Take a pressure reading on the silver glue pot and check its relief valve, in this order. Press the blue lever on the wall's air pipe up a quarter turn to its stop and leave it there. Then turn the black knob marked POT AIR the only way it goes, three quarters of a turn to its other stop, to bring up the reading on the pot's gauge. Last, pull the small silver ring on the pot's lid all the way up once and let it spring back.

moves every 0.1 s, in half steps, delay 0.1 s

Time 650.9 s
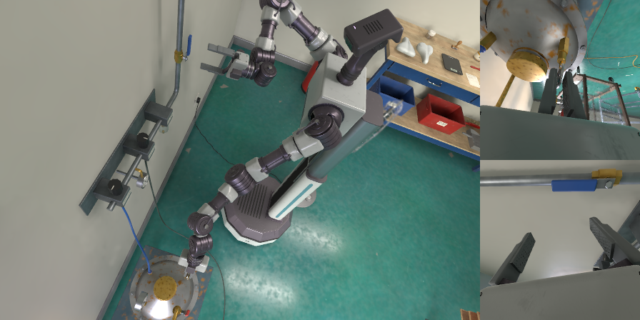C557 R509668458401487499487596524104e570638521 L519817294489591461596500473005e559735374

hold
hold
hold
L505494502
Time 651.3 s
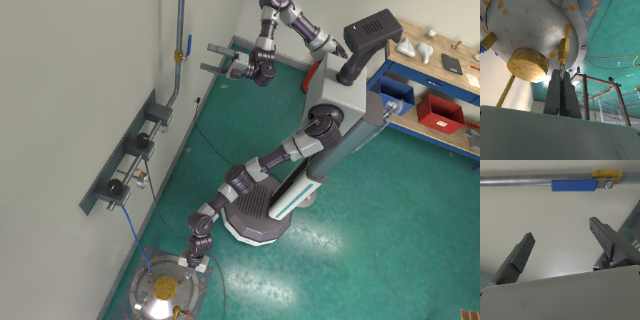C557 R509668458401487499487596524104e570638521 L519817294489591461596500473003e559735374

L505490502
L505482502
L505470502
L505462502
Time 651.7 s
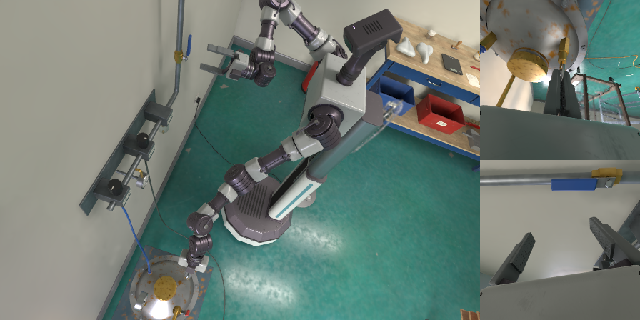C557 R508669457401487499487596524104e570638521 L519816294489591461596500473003e559735376

L505462502
L505466502
L505468502
hold
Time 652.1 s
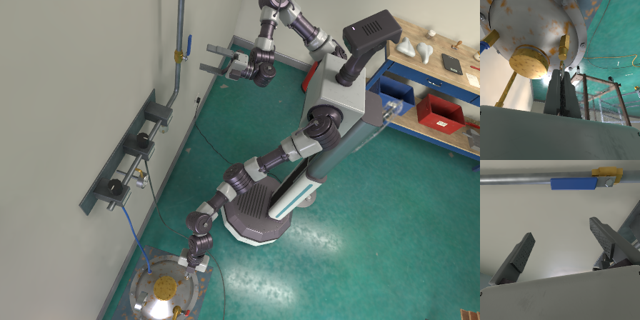C557 R508669457401487499487596524104e570637521 L519814294489592462596500473003e558735377

L505468502496500502500
hold
hold
L505466502496500502540
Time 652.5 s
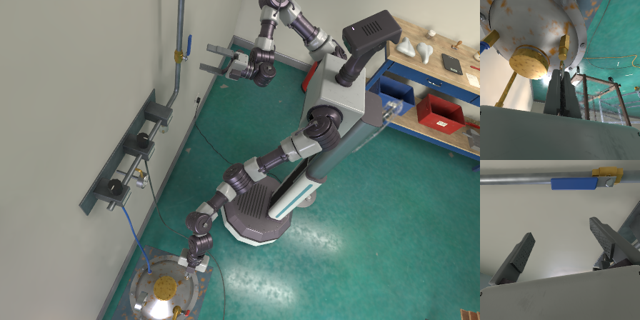C557 R508668457401487499487596524104e571637522 L519814294489592462596500473003e558735377

L505462502496500502540
L507454512496500502540
L507466521496500500540
L506454524492500502540
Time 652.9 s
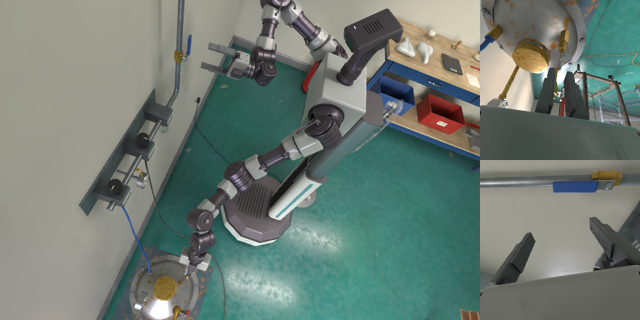C557 R510668459401487499487596524104e570637521 L520807296488591460596501473025e558736381

L507444530492500502540
R502500499 L510444531492500502540e491502548
L511452524494500501540e491498534
L508472516496498502540
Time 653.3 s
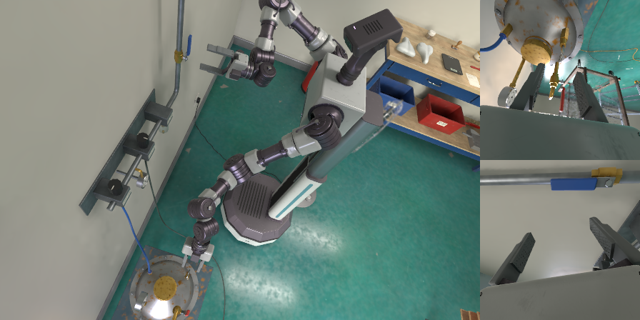C557 R508669457401487499487596524104e570638521 L521796301487588454596500473061e557737390

L505488504498498501538
R502498499
hold
hold
